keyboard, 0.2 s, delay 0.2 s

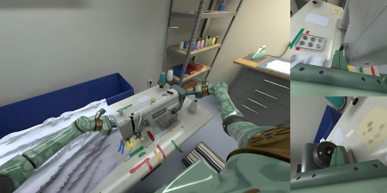R 293 489 574, -77 51 39, 63 71 31, 0. L -160 554 352, 72 58 39, 51 -5 -86, 0. Base. Head -28 42. Camera 673, 0 67 74, 100 0 0

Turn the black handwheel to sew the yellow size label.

R> d17 r13 s25 L> z5
